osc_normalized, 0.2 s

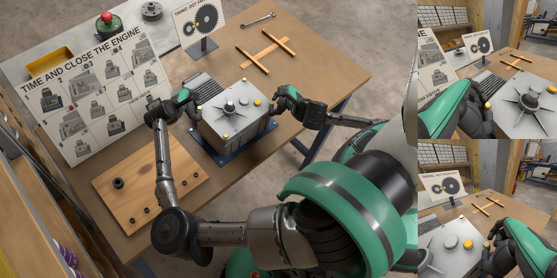R 392 -97 1006, 49 28 -82, 51 -86 1, 12, tips 18 28 106, 18 66 108, 6 44 74, -10 40 66, -22 39 59. L 516 89 1005, -27 -49 -83, -88 47 1, 11, tips 17 -28 107, 17 -66 108, 6 -44 74, -10 -40 66, -21 -39 60. Base. Camera 5 471 1926, 39 -32 -87, -63 -78 0

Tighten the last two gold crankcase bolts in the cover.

[-0.001, 0.004, 0.001, 0.006, 0.004, 0.378, 0.76, 0.000, 0.000, 0.000, 0.000, 0.000, 0.000, 0.000, 0.000, 0.000, 0.000, 0.000, 0.000, 0.000, 0.000, 0.000, 0.001, -0.001, -0.003, -0.006, 0.000, 0.383, 0.77, 0.000, 0.000, 0.000, 0.000, 0.000, 0.000, 0.000, 0.000, 0.000, 0.000, 0.000, 0.000, 0.000, 0.000, 0.000, 0.000, 0.000, 0.000]
